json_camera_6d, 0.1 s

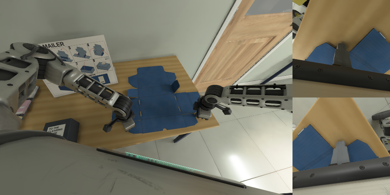R 296 101 563, 12 54 83, -29 82 -49, 0. L -109 149 531, -10 57 82, -54 -72 43, 0. Base. Head 12 56. Camera 537, 0 -56 -83
{"right": {"position": [0.296, 0.101, 0.563], "rotation": [0.951, 0.181, -0.253, -0.287, 0.822, -0.492], "gripper": 0.000}, "left": {"position": [-0.109, 0.149, 0.531], "rotation": [-0.833, 0.399, -0.383, -0.543, -0.721, 0.430], "gripper": 0.000}, "base": [0.000, 0.000, 0.000], "head": [0.208, 0.979]}

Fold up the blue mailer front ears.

{"right": {"position": [0.272, 0.104, 0.562], "rotation": [0.953, 0.185, -0.241, -0.285, 0.820, -0.497], "gripper": 0.000}, "left": {"position": [-0.127, 0.151, 0.530], "rotation": [-0.834, 0.401, -0.379, -0.543, -0.720, 0.432], "gripper": 0.000}, "base": [0.000, 0.000, 0.000], "head": [0.208, 0.978]}
